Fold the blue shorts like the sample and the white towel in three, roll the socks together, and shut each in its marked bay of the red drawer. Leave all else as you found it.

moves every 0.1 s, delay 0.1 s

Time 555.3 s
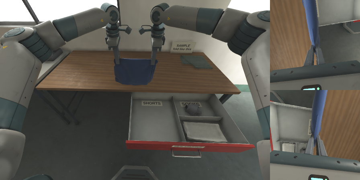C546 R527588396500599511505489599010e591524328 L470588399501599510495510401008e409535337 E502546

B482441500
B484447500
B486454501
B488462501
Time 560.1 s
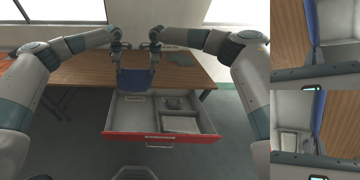C546 R528614400501599510505490599010e587538332 L471614403501600510495510401008e407549339 E502546

R501533502 L500533502
R501533500 L500534500
R500533499 L500533499
R500534499 L500534499
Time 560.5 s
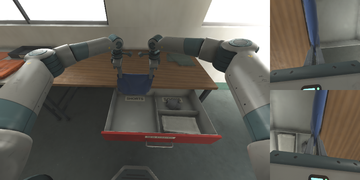C546 R528626401501599510505490599010e587545333 L471626404501599510495510401008e407556339 E502546

R500534499 L500533499
R500534498 L500534499
R501533498 L500533499
R501532496 L500533496
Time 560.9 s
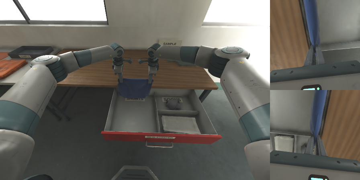C546 R528636401501599510505490599010e586552333 L471636404501599510495510401008e408562339 E502546

R500528489e499514500 L500528489
R500524480 L499524480
R500519473 L499519473
R499517469 L498517469
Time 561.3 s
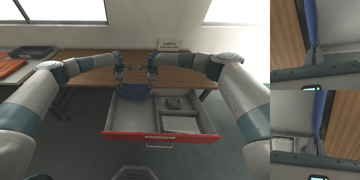C546 R528646397501599511505489599010e588555332 L471646400501599510495510401008e406567337 E502546

R499517469 L499518468
R499519470 L499519470
R499520471 L499520471
R499521471 L499520471
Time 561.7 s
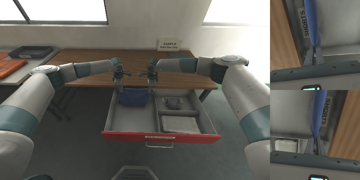C546 R527652388501599511505489599010e592558331 L471653391501599511495511401008e401571335 E502546

R500521471 L499520471
R499521471 L499521471
R499521472 L498522472
R499522472 L498522473
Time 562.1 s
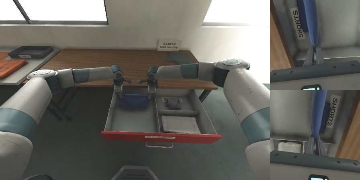C546 R527660379501599511505489599010e595562330 L470660382501599511495511401008e397575333 E502546

R500522473 L499522473
R500523473 L499523473
R500524474 L499523474
R499524474 L499524474e496513494
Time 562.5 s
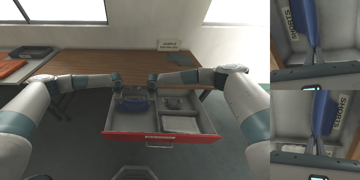C546 R527668370501599511505489599010e596566329 L470668373501599510495510401008e394580331 E502546

R499525475 L499524475
R499524475 L499525475
R499524475e500515497 L499525475
R499524475e499516497 L499524475
